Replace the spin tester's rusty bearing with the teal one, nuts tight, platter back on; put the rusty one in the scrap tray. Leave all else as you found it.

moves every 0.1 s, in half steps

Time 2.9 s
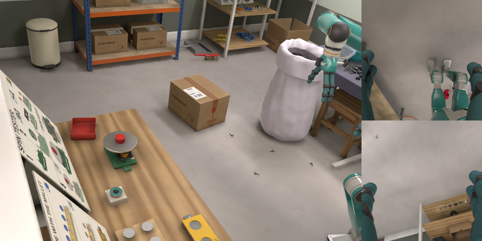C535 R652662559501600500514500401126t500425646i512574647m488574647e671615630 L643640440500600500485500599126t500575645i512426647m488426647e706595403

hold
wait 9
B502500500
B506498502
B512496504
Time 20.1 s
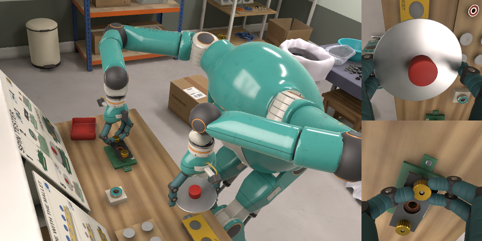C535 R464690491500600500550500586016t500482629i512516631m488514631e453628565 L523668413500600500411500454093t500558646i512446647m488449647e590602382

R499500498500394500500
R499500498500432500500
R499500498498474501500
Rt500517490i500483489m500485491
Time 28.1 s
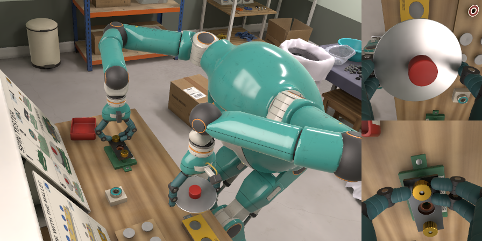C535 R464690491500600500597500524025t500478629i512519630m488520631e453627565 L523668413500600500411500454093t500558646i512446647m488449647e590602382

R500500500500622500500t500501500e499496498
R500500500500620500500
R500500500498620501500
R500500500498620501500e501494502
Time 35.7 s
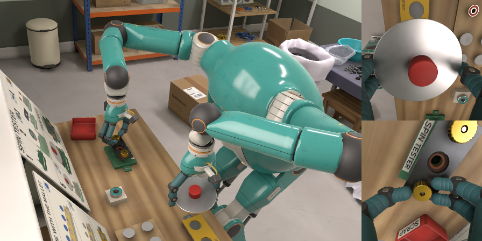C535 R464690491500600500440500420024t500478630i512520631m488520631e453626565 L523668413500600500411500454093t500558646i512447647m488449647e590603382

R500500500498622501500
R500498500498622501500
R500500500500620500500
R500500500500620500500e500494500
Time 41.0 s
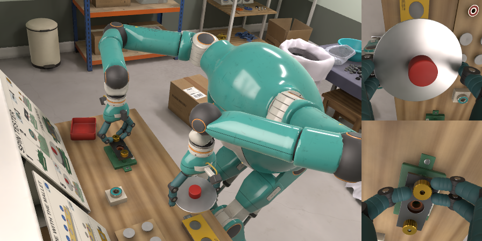C535 R464689491500600500577500564024t500478630i512520631m488520631e453627565 L523668413500600500411500454093t500558646i512447647m488449647e590603382

R501500502500620500500t500500499i500501500e500498500
R501500502499620498500t500501500
R500500500498620499500t500501500e501494502
R500500500500620500500
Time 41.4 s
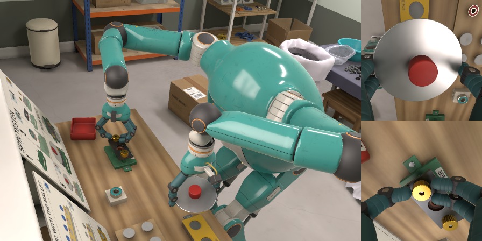C535 R464689491500600500598500481024t500479630i512520631m488520631e453627565 L523668413500600500411500454093t500558646i512447647m488449647e590603382

R500500500500620500500
R500500500498620501500e501494502
R501500502498620501500
R501500502498620499500
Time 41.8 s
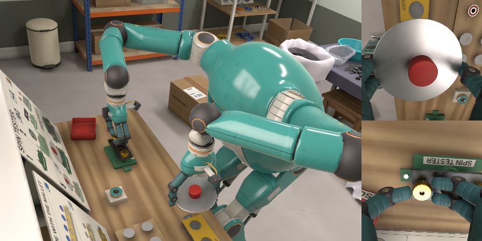C535 R464689491500600500547500412024t500479630i512520631m488520631e453626565 L523668413500600500411500454093t500558646i512447647m488449647e590602382

R500502500499622498500e500496500
R500500500499620498500
R502498499500620500500
R502498499498620501500
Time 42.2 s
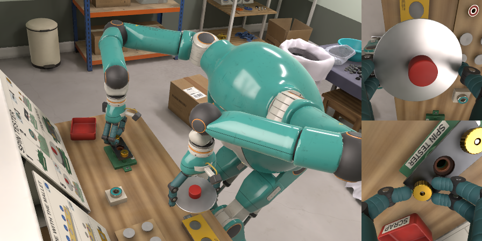C535 R464689491500600500461500408024t500479630i512520631m488520631e453626565 L523668413500600500411500454093t500558646i512447647m488449647e590602382

R502500499498620501500e500496500
R500500500500620500500
R500500500499620498500
R500500500498620499500e501494498
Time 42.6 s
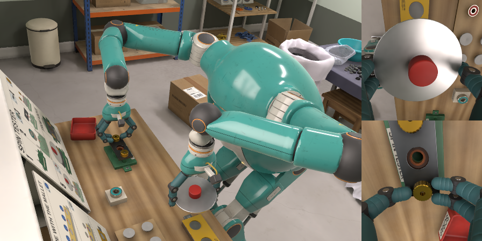C535 R464689491500600500404500473024t500479630i512520631m488520631e453625565 L523668413500600500411500454093t500558646i512447647m488449647e590603382

R500500500498612501500
R500500500500570500500
R500502500500528500500
R500500500
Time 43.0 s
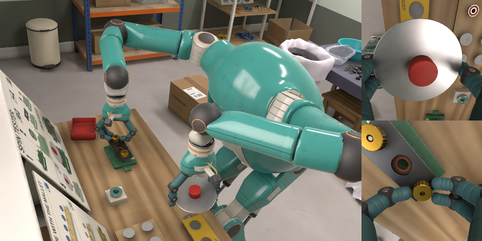C535 R464689491500600500401500516024t500479630i512520631m488520631e453625565 L523668413500600500411500454093t500558646i512447647m488449647e590603382

hold
R500498500500498500500t500504500i500495500m500495500
R500500500500496500500t500505500
R500500500500486500500i500494500m500495500
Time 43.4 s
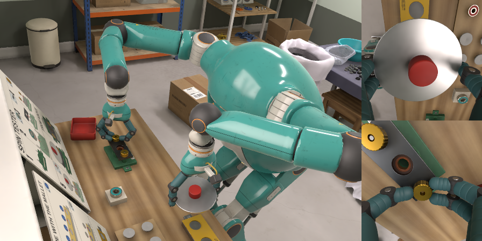C535 R464689491500600500401500513018t500482630i512517631m488517631e453625565 L523668413500600500411500454093t500558646i512447647m488449647e590603382

R500500500500454500500t500499500i500494500m500495500
R500500500500418500500i500497500m500500499
R500500500502396499500t500502498i500498498m500497498e500496500
R502500501502384501500t500507496i500496497m500495497
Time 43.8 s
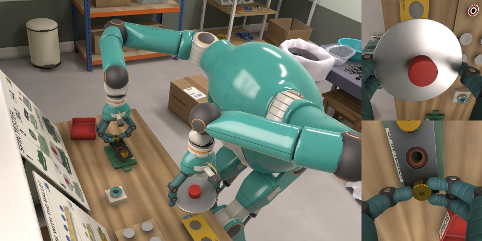C535 R464689491500600500412500453017t500481630i512515631m488515631e453625565 L523668413500600500411500454093t500558646i512447647m488449647e590603382

R502500501501382502500t500510495i500494496m500493497
R500500500500380500500i500493496
R500500500502378499500i500492496m500491496e500500500
R500500500502378499500
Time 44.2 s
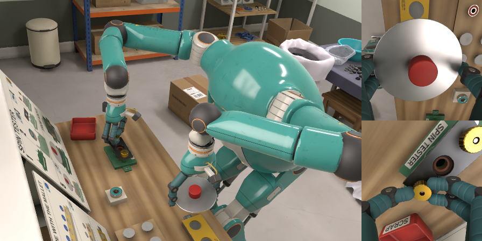C535 R464689491500600500481500402015t500482629i512515631m488515631e453626565 L523668413500600500411500454093t500558646i512447647m488449647e590602382

R500500500502380499500
R500500500502382499500
R500500500501380502500e500500500
R500500500501378502500
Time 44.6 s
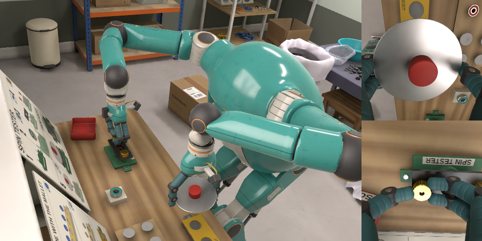C535 R464689491500600499564500423015t500482629i512515631m488515631e453626565 L523668413500600500411500454093t500558646i512447647m488449647e590602382

R500500500502378501500
R500500500502378499500
R500500500502380499500e499498498
R500500500501380502500
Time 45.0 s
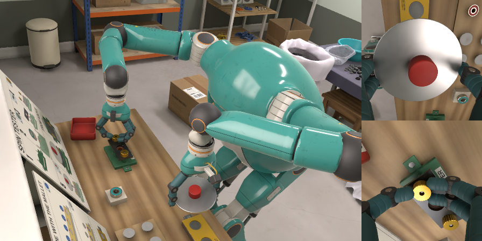C535 R464689491501600500600499501015t500482629i512514631m488515631e453627565 L523668413500600500411500454093t500558646i512447647m488449647e590602382

R500500500501380502500
R499500498501378502500
R499498498501380502500e500498500
R502496499501380502500
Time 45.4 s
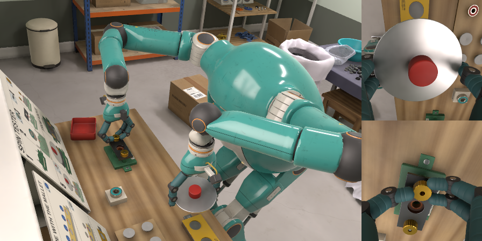C535 R464689491500600500561500579015t500482629i512515631m488515631e453628565 L523668413500600500411500454093t500558646i512447647m488449647e590603382

R502496499502378501500
R502496499502388499500
R500496500500428500500e501494502
hold
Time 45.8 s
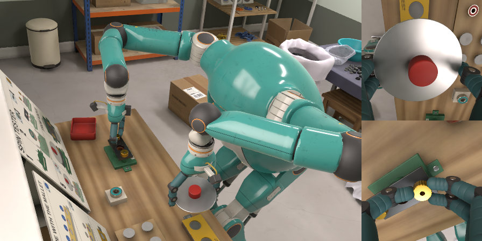C535 R464688491500600500501500600015t500482629i512515631m488515631e453628565 L523668413500600500411500454093t500558646i512447647m488449647e590602382

R500498500500496500500t500507497i500493496m500493497
Rt500505498i500494497m500494497
hold
R500498500
R502482499
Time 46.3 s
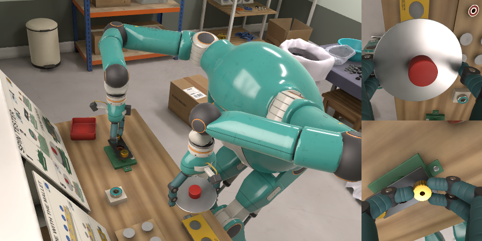C535 R464688491500600500501500600015t500482629i512515631m488515631e453627565 L523668413500600500411500454093t500558646i512447647m488449647e590602382

R504468501500506500500
R512474507500538500500
R520488511500574500500
R525498514500594500500t500506498i500494496m500493497
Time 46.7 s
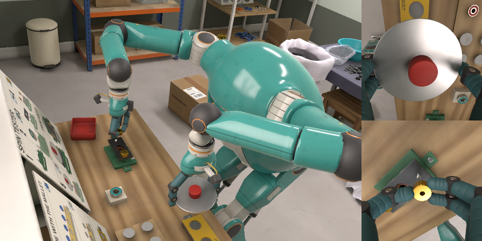C535 R466683492500600500528500596015t500482629i512515631m488515631e453625565 L523668413500600500411500454093t500558646i512447647m488449647e590602382

R528500517500602500500t500507497i500493496m500493496e501492510
R528502517500604500500t500508497i500492495m500492496e501484512
R528502517498606501500t500508496
R530500516498606499500
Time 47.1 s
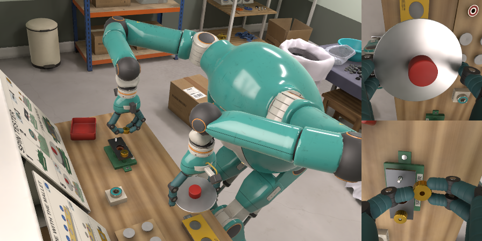C535 R472684496499600500587501550015t500482629i512515631m488515631e453623568 L523668413500600500411500454093t500558646i512447647m488449647e590602382

R530502516499606498500
R530502516499606498500
R530502516499606498500e502492506
R530502516499606498500e502490506
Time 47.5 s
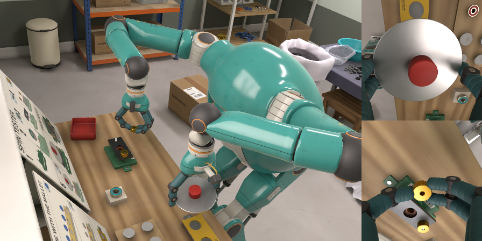C535 R479684499500600500597500474015t500482629i512515631m488515631e454622570 L523668413500600500411500454093t500558646i512447647m488449647e590603382

R527502515500606500500e501490504
R525504514500606500500e500492506
R522508512499602498500e502496499
R522522512499588498500
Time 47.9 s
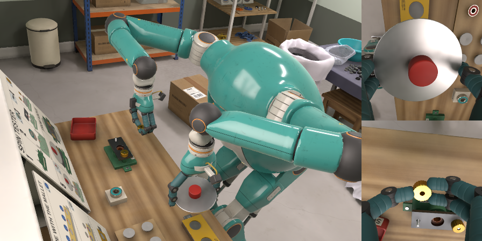C535 R484685502500600500551500414015t500482629i512515631m488515631e454621570 L523668413500600500411500454093t500558646i512447647m488449647e590603382

R522538512500566500500
R515554508500536500500
R506562505
R500550500t500506497
